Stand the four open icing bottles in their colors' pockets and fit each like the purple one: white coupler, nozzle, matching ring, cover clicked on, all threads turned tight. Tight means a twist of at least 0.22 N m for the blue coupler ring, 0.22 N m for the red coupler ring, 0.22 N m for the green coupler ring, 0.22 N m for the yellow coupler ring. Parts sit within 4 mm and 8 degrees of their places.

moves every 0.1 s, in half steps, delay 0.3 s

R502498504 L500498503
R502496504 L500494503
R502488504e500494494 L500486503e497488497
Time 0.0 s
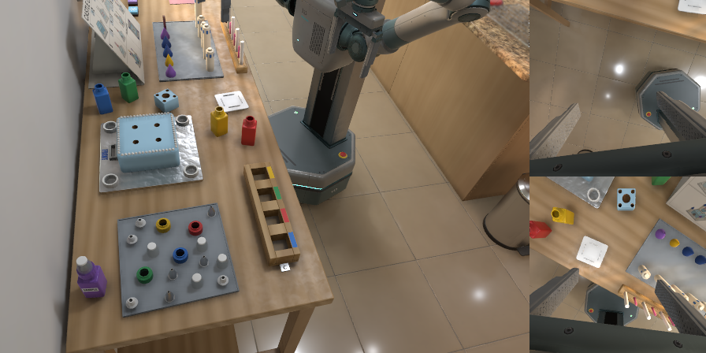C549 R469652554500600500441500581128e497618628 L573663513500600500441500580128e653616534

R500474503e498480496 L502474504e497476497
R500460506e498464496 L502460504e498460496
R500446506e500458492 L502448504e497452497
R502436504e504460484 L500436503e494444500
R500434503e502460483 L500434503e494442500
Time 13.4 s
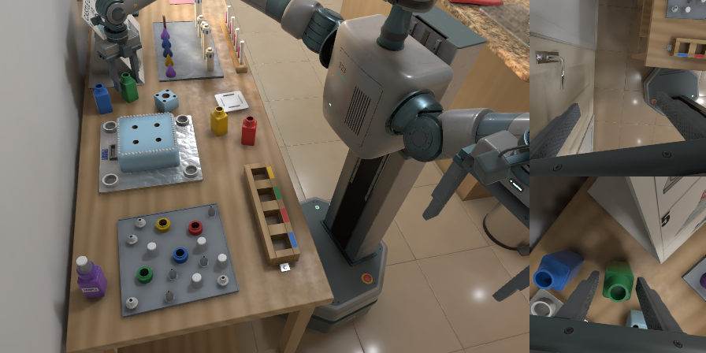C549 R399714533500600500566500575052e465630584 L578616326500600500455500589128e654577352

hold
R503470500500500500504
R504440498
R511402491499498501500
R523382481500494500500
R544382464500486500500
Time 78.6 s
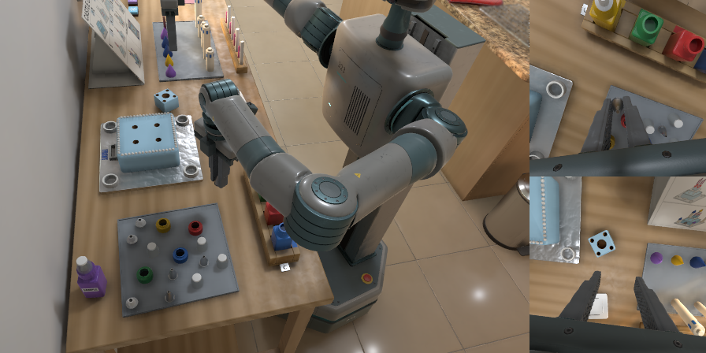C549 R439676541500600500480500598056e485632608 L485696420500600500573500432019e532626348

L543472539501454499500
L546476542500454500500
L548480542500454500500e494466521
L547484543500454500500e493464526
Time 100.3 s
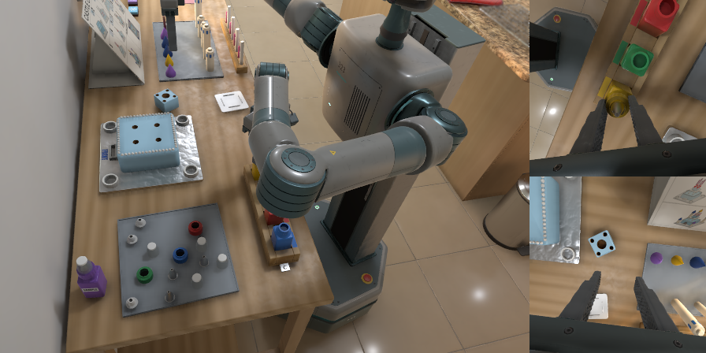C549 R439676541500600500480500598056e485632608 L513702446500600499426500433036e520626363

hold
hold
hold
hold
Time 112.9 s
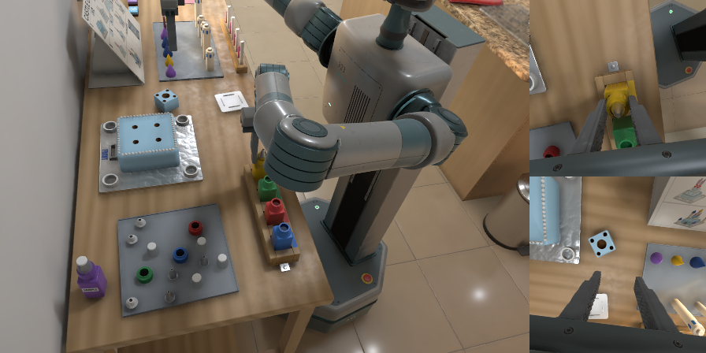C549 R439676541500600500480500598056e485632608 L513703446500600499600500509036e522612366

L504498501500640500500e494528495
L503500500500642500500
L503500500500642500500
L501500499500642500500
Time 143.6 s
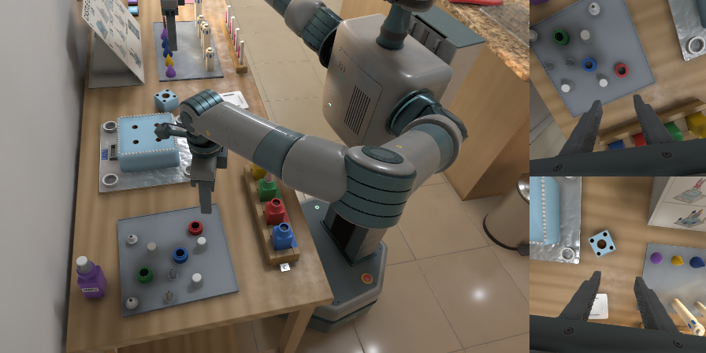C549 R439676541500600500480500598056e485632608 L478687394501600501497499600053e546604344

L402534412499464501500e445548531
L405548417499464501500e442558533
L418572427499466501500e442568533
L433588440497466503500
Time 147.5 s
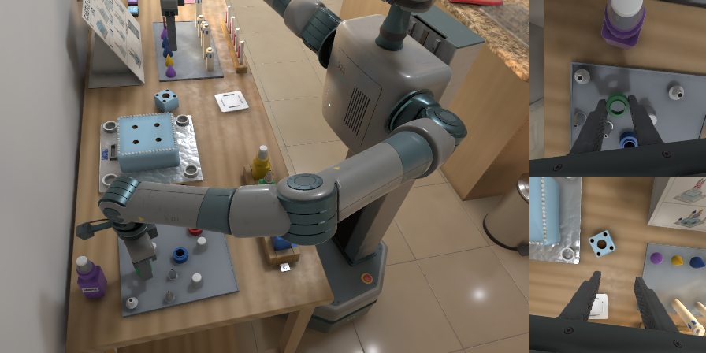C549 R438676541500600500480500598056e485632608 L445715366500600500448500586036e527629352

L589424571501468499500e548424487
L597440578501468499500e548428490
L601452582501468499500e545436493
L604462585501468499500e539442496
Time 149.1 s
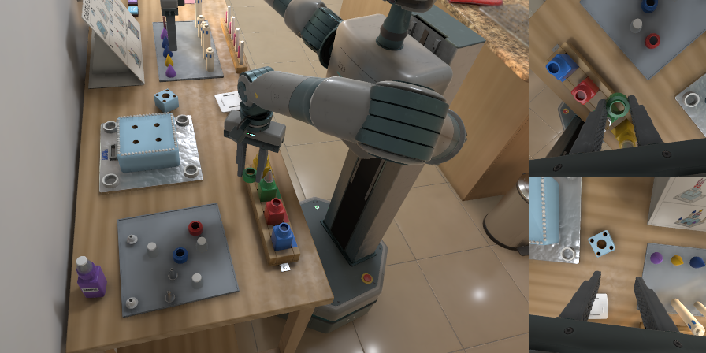C549 R439676541500600500480500598056e485632608 L506686418499600499404499529036e551583355

L522500515
hold
hold
hold
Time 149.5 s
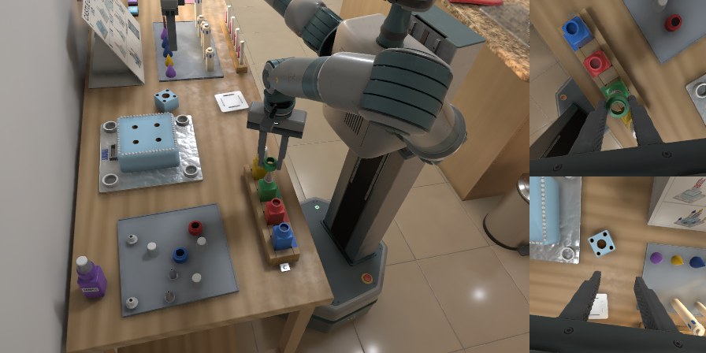C549 R439676541500600500480500598056e485632608 L517686427500600499402500518036e551576362

hold
hold
L504522501
L504546501
L504562501
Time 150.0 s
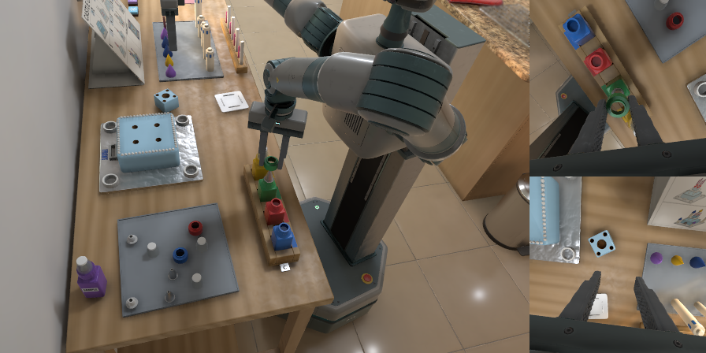C549 R439676541500600500480500598056e485632608 L517686427500600500402500518036e551576362

L503562500
L503552500e468522511
L503540500501508501500e473520508
L503524500501544501500e481524494
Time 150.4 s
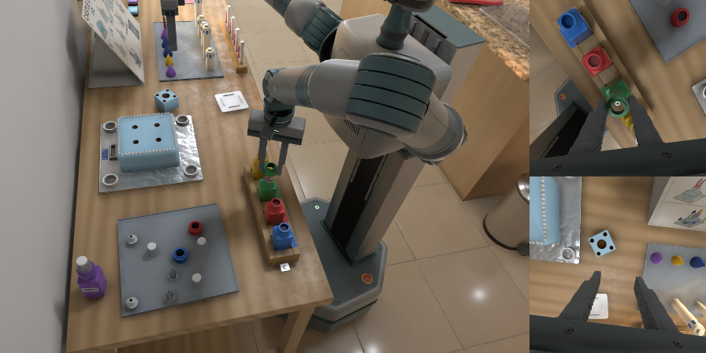C549 R439676541500600500480500598056e485632608 L517695428500600499402500518036e546580364

L503512500500584500500
L504504498500616500500
L504504498500628500500
L504504498500634500500e489548468
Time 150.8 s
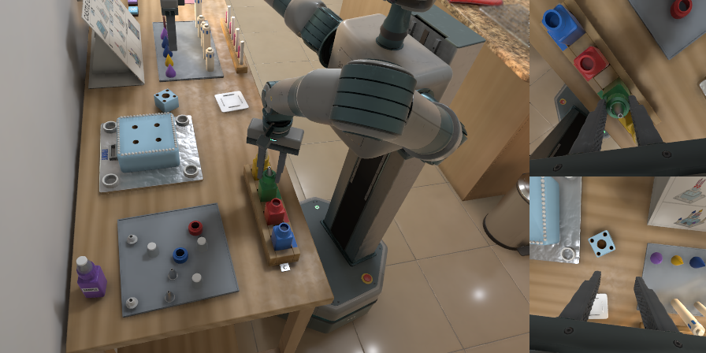C549 R439676541500600500480500598056e485632608 L517700428500600500405500531036e543582364

L503504500500634500500
L503504500500634500500
L503504500500634500500e488542478
L503504500500636500500
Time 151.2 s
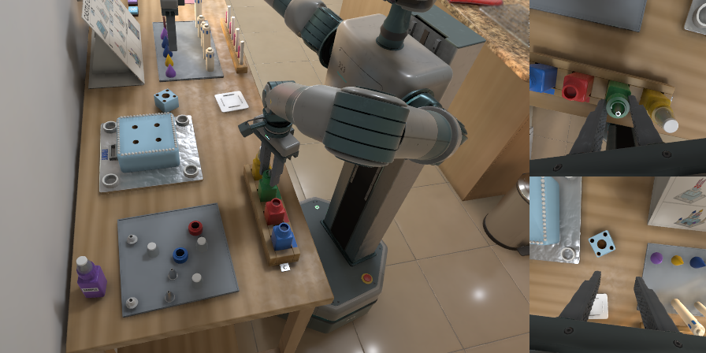C549 R439676541500600500480500598056e485632608 L517700428500600500450500587036e541589359

L503504500500636500500
L503502500500636500500
L503502500500634500500e492538482
L503502500500634500500
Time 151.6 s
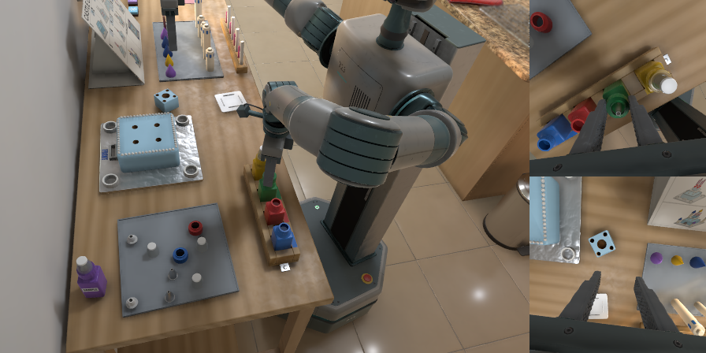C549 R439676541500600500480500598056e485632608 L517700428500600500525500597036e540595355

L503502500500634500500e492534488
L503502500500634500500
L503502500501634501500e494534486
L503502500501636501500
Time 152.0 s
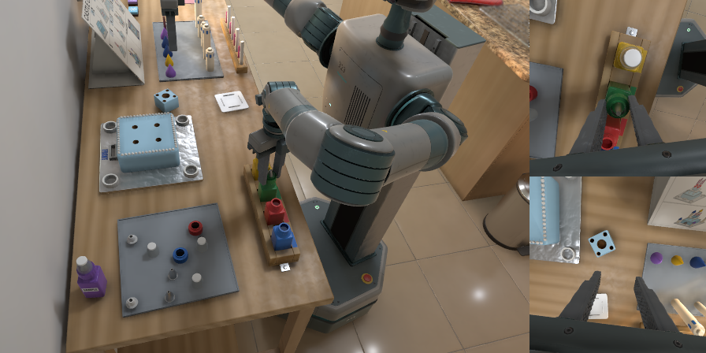C549 R439676541500600500480500598056e485632608 L518701428500600500591500542036e539603351

L503502500501636501500
L501502501501636501500e494534489
L501502501500634500500
L501502501501634499500
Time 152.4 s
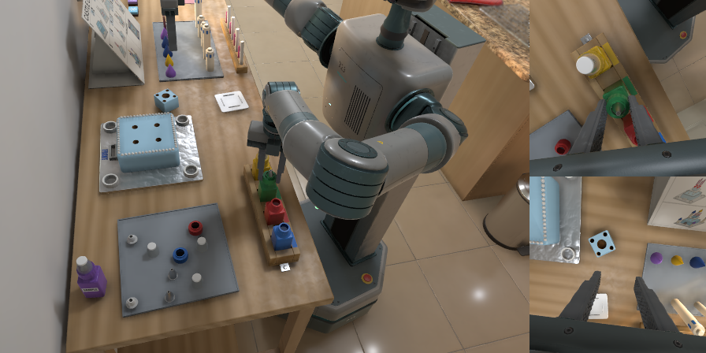C549 R439676541500600500480500598056e485632608 L518701428500600500597500475036e538606350

L501502501503634500500e497532489
L501502501503634500500
L501502501503636500500
L503502503503636500500
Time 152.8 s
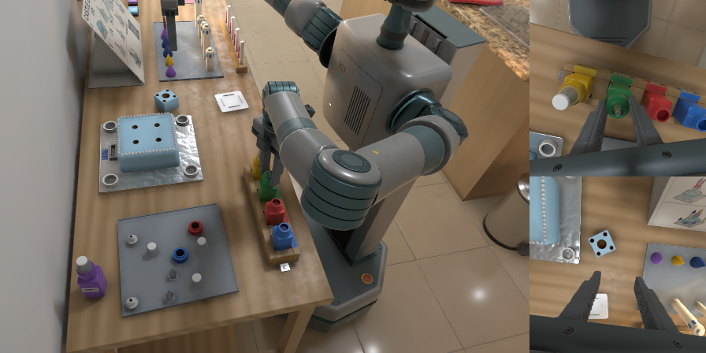C549 R439676541500600500480500598056e485632608 L518701428501600499551499414036e536611349

L503502503503636500500e497532492
L501502501503634500500
L501502501503628500500
L501502501503592500500
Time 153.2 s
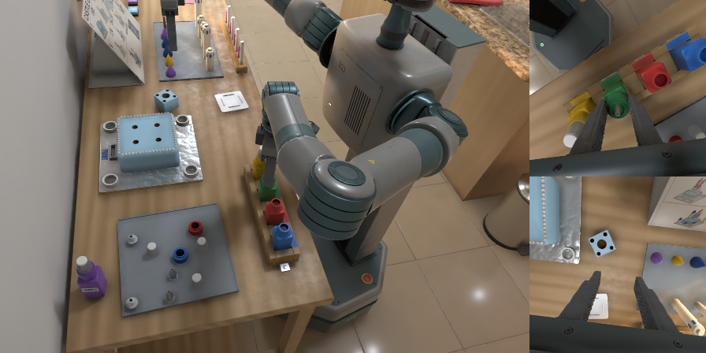C549 R439676541500600500480500598056e485632608 L518701427501600499476499403036e536616347

hold
hold
hold
hold
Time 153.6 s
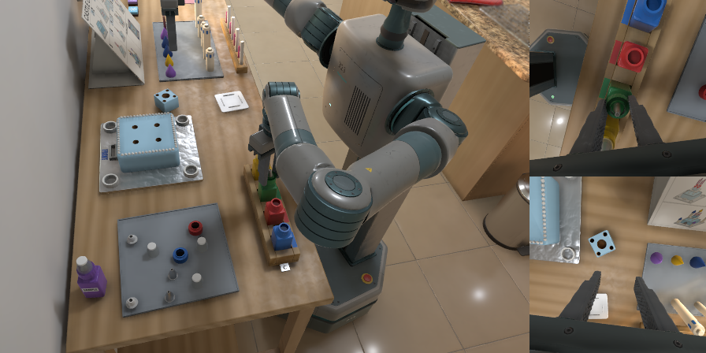C549 R439676541500600500480500598056e485632608 L518701428500600499421500438036e535620346

L501502501500500500511
hold
L503500500
hold
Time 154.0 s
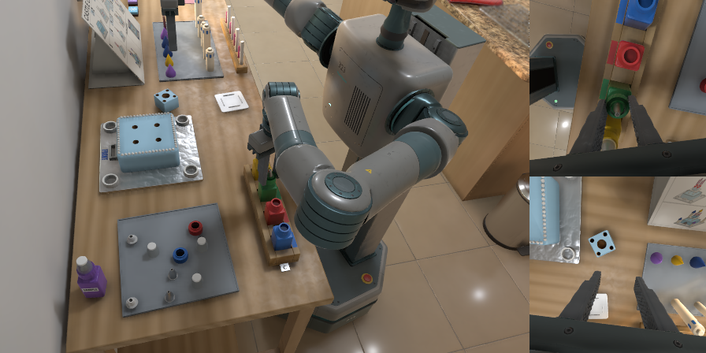C549 R439676541500600500480500598056e485632608 L518701428500600499419500441036e535621346

L504498498501492501500
L504498498501456501500e504490498
L503498500500414500500
L501498499500380500500
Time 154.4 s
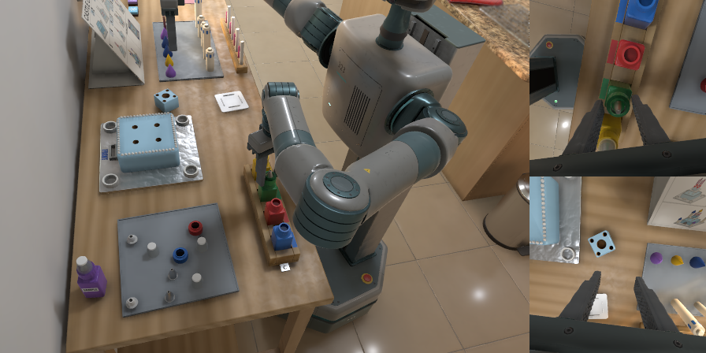C549 R439676541500600500480500598056e485632608 L518701428500600499419500441047e535621346

L503498500500368500500e504478504
L501498499500364500500
L503498500500362500500e506472505
L503498500500362500500
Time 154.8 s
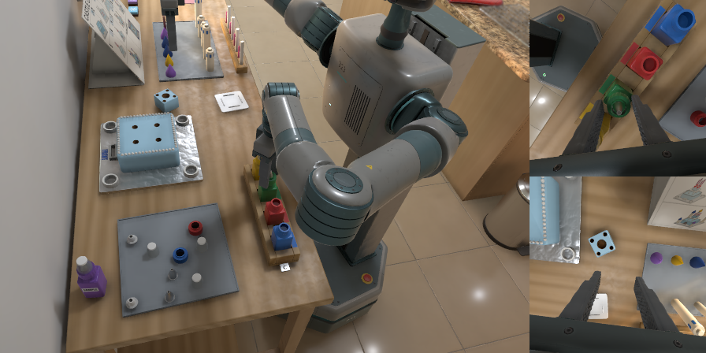C549 R439676541500600500480500598056e485632608 L518701428500600500457500410047e535619346

L503498500500362500500
L503500500500362500500e505472507
L501500499499362501500
L504500498499362501500
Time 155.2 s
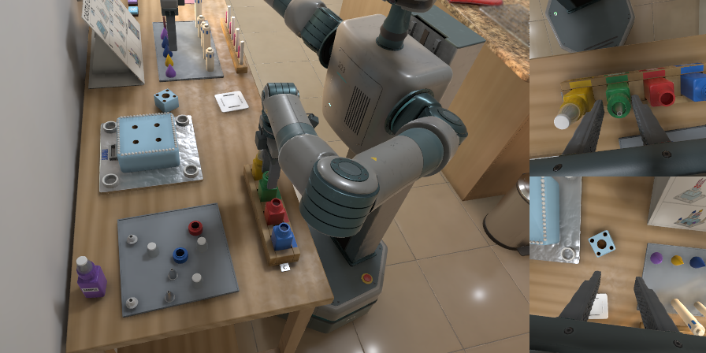C549 R439676541500600500480500598056e485632608 L518701428501600500535500406047e536614347

L503498500500364500500e503472511
L503498500500364500500
L501498499500362500500
L501498499500362500500e505470513
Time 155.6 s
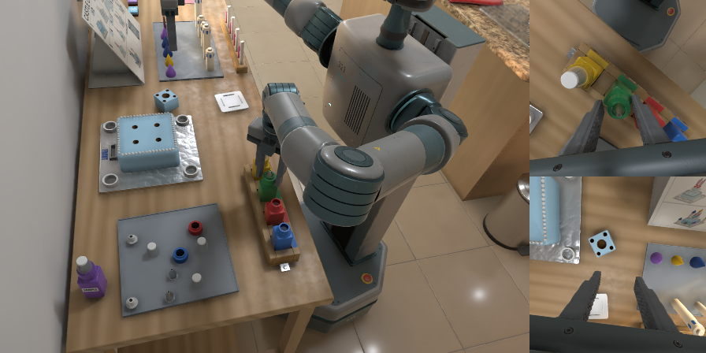C549 R439676541500600500480500598056e485632608 L518702428500600500592500460047e537610349

L503498500500362500500
L503498500500362500500
L504498498500362500500e506468517
L504498498500362500500
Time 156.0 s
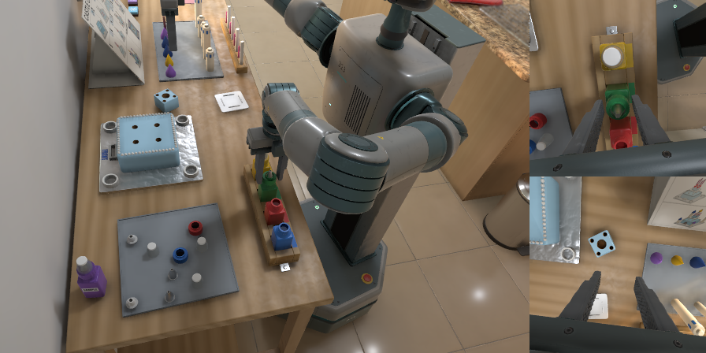C549 R439676541500600500480500598056e485632608 L517701428500600500592500539047e538605351

L504498498500364500500
L503498500500364500500e505466521
L501500499500364500500
L501498499500362500500
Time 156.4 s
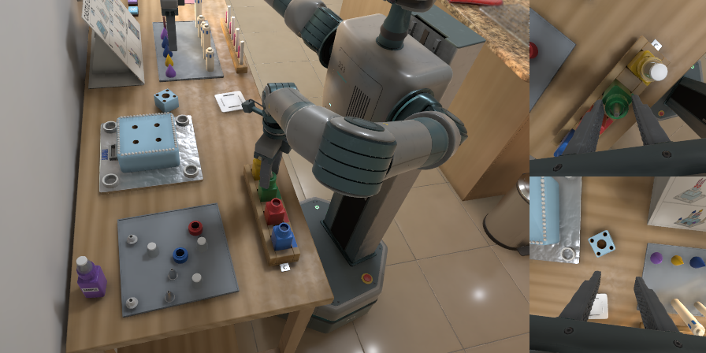C549 R439676541500600500480500598056e485632608 L518701428500600500536500593047e539599353

L503500500500362500500e505464527
L503498500500362500500
L503498500499370501500
L503498500500408500500
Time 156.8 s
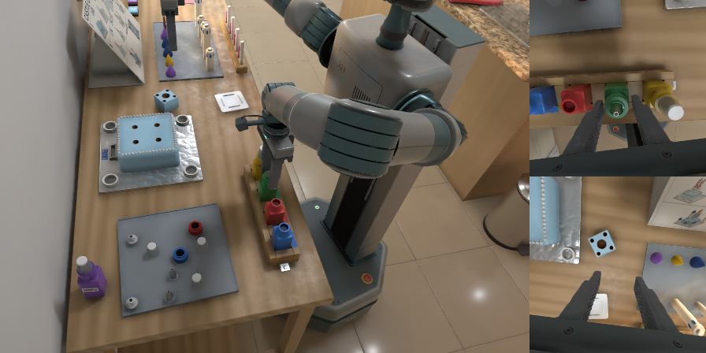C549 R439676541500600500480500598056e485632608 L518701428500600500449500586047e540591358

L503498500500450500500
hold
L503498497501496501460
L501498499501500501460
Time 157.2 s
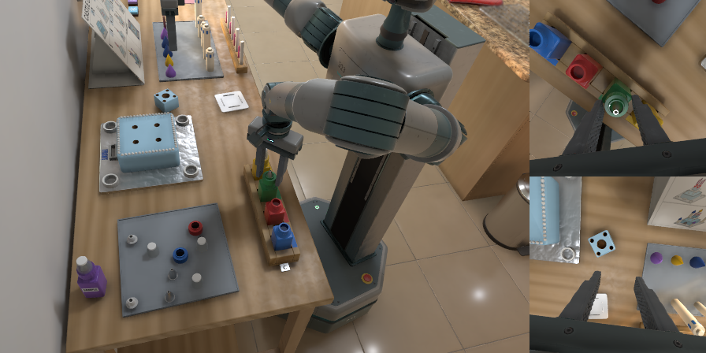C549 R439676541500600500480500598056e485632608 L518701428500600500410501544047e541586362

L503498500500500500460
hold
L503498500500508500500
L503500500500544500500
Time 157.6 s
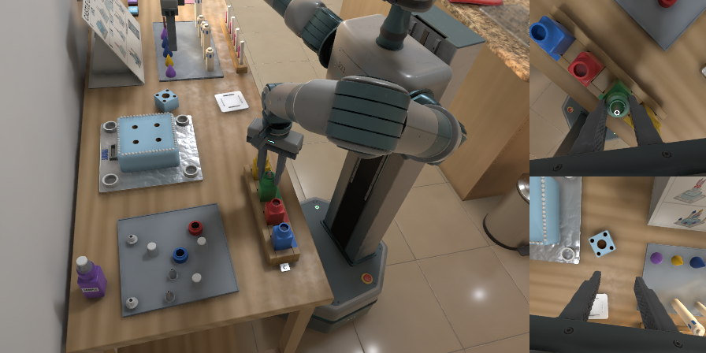C549 R439676541500600500480500598056e485632608 L518701428500600500409500541036e542586361

L503500500501586501500e494524483
L503500500501618501500
L503500500501630501500
L501500501501634501500
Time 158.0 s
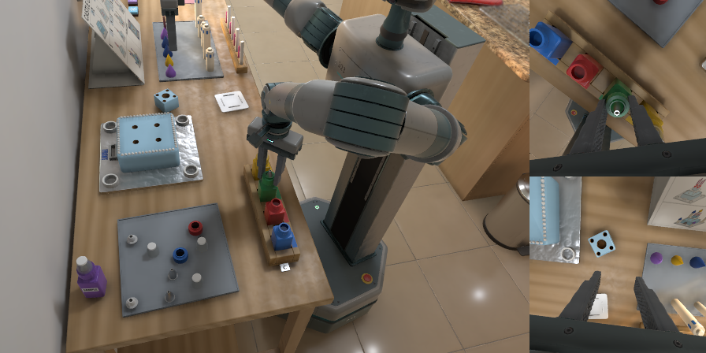C549 R439676541500600500480500598056e485632608 L518701428501600499415501552036e541587361

L501500501501634501500e492542473
L501500501503634500500
L501500501503634500500
L501500501503634500500e495538479
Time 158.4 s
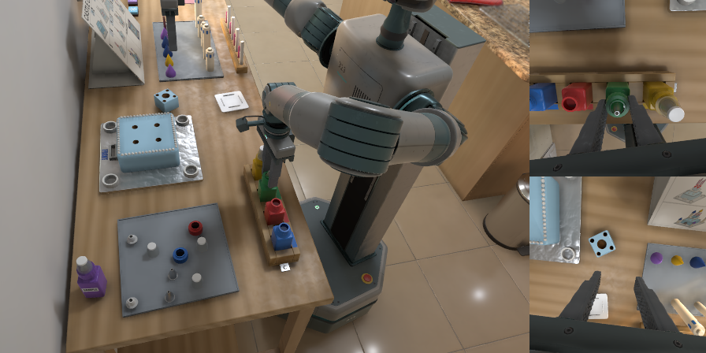C549 R439676541500600500480500598056e485632608 L518701427500600499473501596036e540592357

L501500501501634501500
L501500501501634501500
L503500503501634501500
L503500503500634500500e492534485
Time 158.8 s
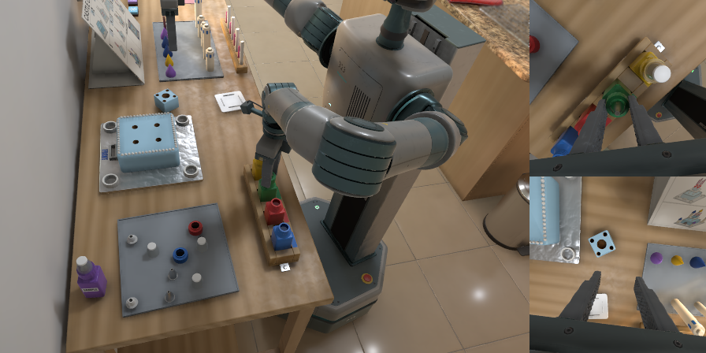C549 R439676541500600500480500598056e485632608 L518701427500600500549500587036e539599354

L503500500500634500500
L503502500501634501500e497532486
L503502500503634500500
L503502500503634500500
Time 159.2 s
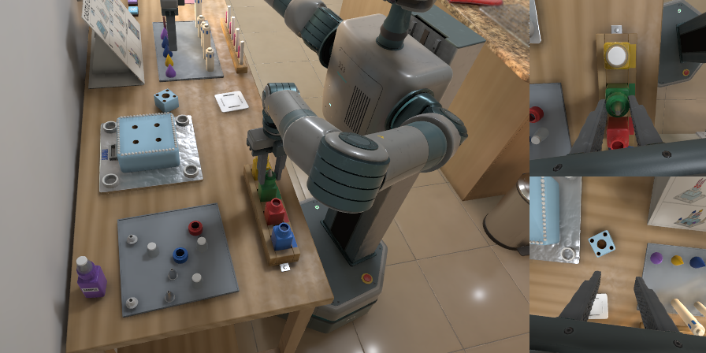C549 R439676541500600500480500598056e485632608 L518701428500600499598500518036e538605351

L501502501501636501500e494532492
L501502501501636501500
L501502501501634501500
L501502501503634500500e497530489
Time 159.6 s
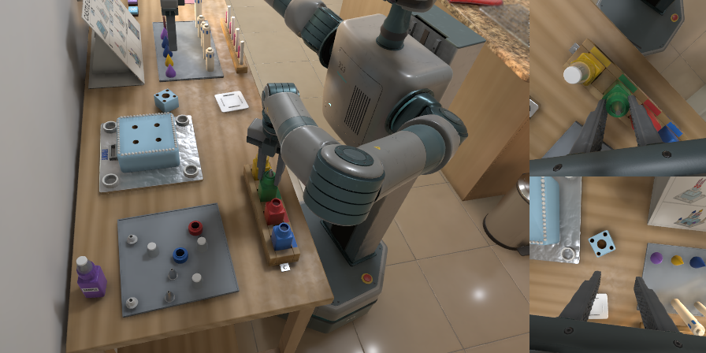C549 R439676541500600500480500598056e485632608 L518702427501600500588499452036e537609349

L501502501503634500500
L503502503503634500500
L503500503503634500500e497530492
L503500503503634500500
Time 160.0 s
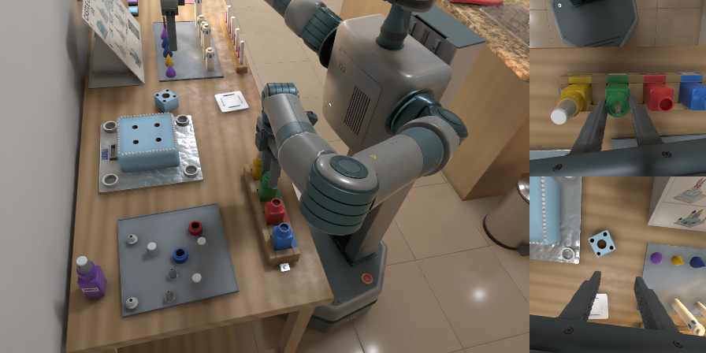C549 R439676541500600500480500598056e485632608 L518702427501600499527499404036e536614348

L503500503503634500500
L504500501503634500500e500528489
L503500500503628500500
L503500500503592500500
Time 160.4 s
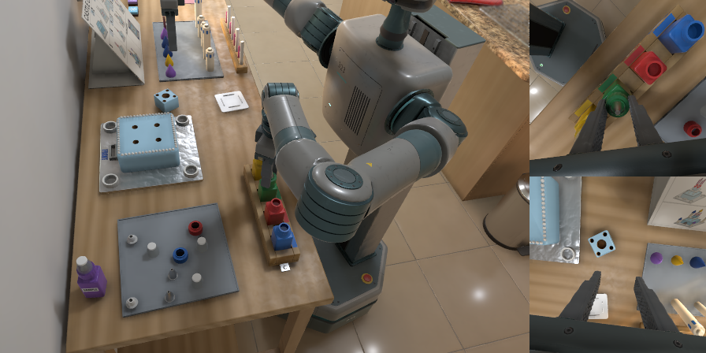C549 R439676541500600500480500598056e485632608 L517702428500600499451499413036e535618347

hold
hold
L503500500500504500500
hold
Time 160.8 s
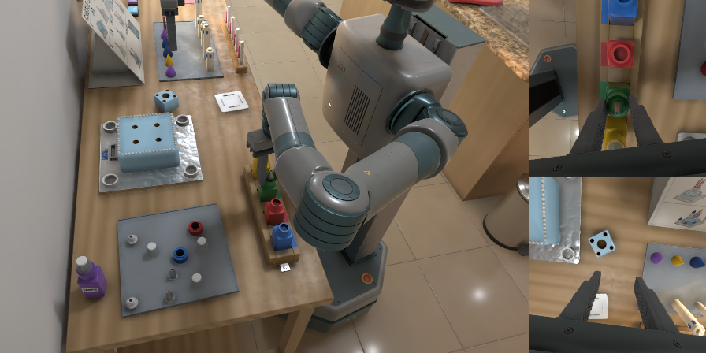C549 R439676541500600500480500598056e485632608 L518702428500600500408500461036e535622346

hold
L503500500500500500511
hold
hold
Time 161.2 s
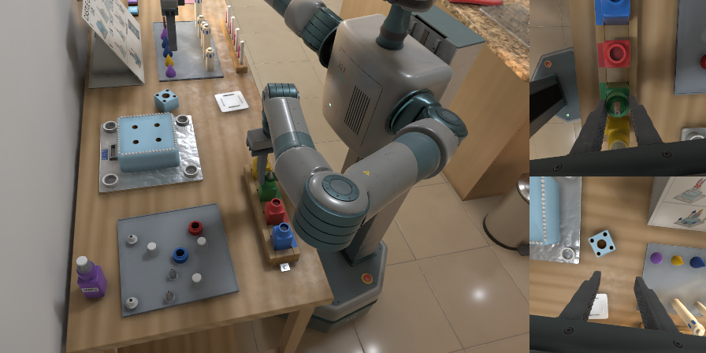C549 R439676541500600500480500598056e485632608 L517702428500600499407500464036e535622346

hold
L503498500501476501500
L503498500501432501500e504490498
L504498498501392501500
L504498498500368500500e504474504
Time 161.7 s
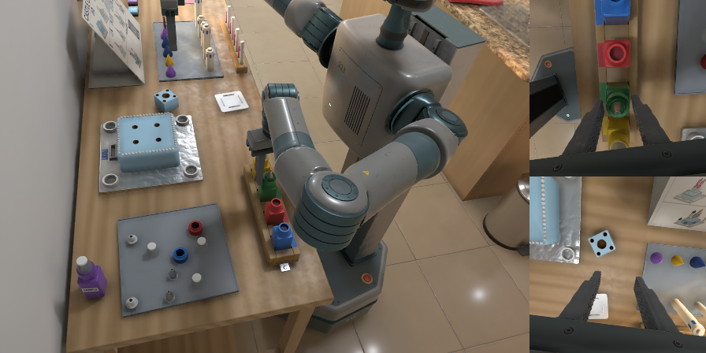C549 R439676541500600500480500598056e485632608 L518702428500600499407500464047e535622346

L503498500500362500500
L503498500500360500500
L501498499500360500500e505474507
L501498499500360500500
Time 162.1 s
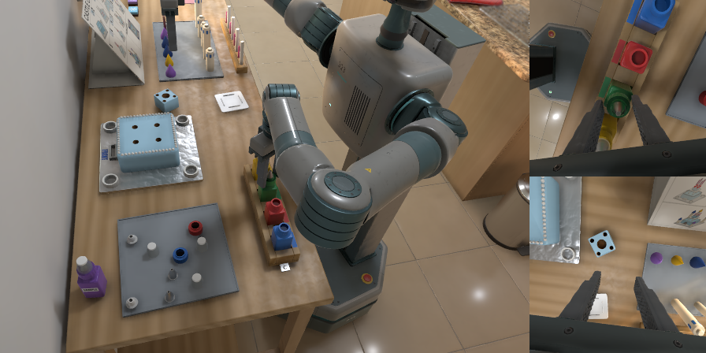C549 R439676541500600500480500598056e485632608 L518702428500600500436500424047e535620346

L501498499500360500500
L503498500500360500500
L503500500500360500500e503474508
L503500500500360500500
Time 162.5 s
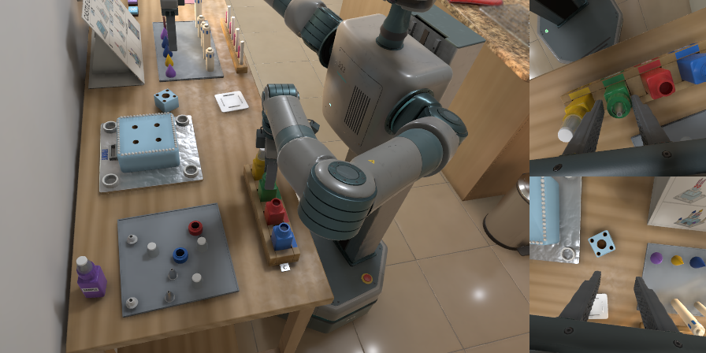C549 R439676541500600500480500598056e485632608 L518702428500600500512500401047e536615347

L503498500499358501500
L504498498500358500500e505472513
L503498500500360500500
L504498498500360500500
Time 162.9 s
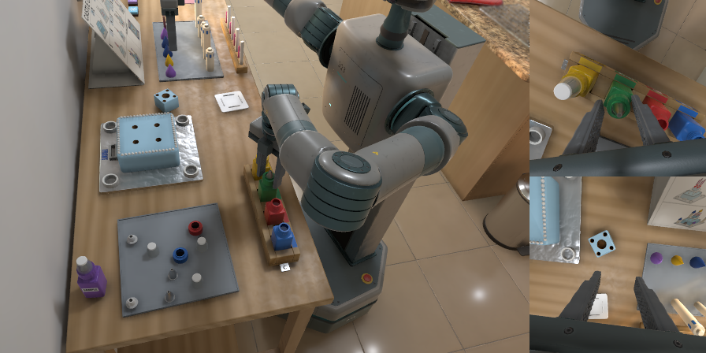C549 R439676541500600500480500598056e485632608 L517702428500600500581500441047e537611348

L503498500500360500500e503470514
L501498499500360500500
L501498499500360500500
L503500500500360500500e504468517
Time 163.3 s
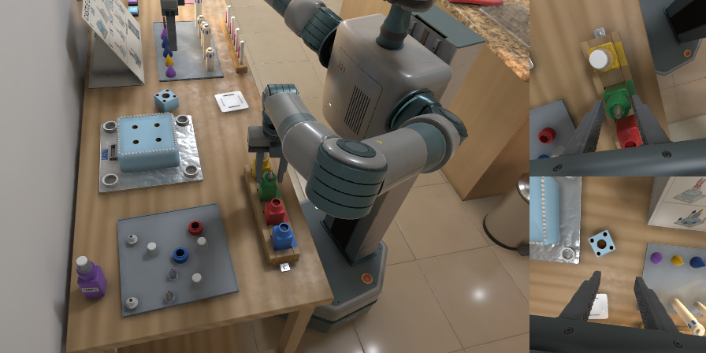C549 R439676541500600500480500598056e485632608 L518702428500600500598500519047e538606350

L503498500500360500500
L503498500500360500500
L503498500500358500500e505466521
L504500498500358500500
